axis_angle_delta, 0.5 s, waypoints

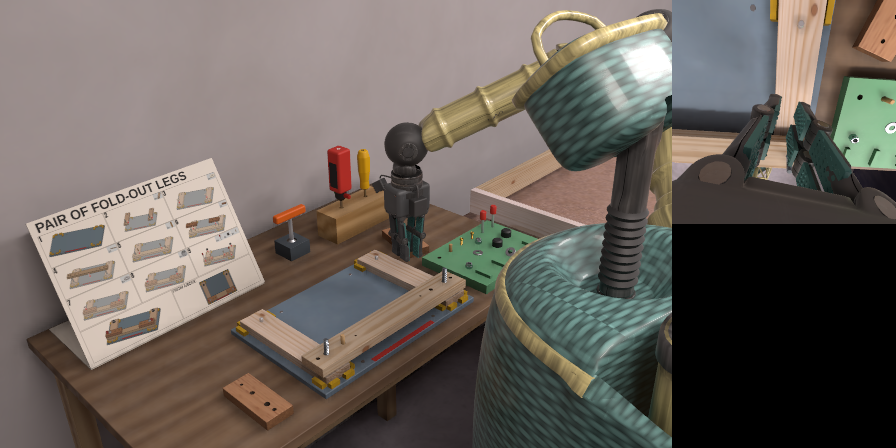R 670 -145 106, 0 1 -100, -2 -100 -1, 19. Camera -418 644 862, 77 -44 -46, -52 -85 -5

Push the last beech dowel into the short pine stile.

position: 2.8 -14.7 -2.5; rotation: -0.99 -0.15 0.06 0.1
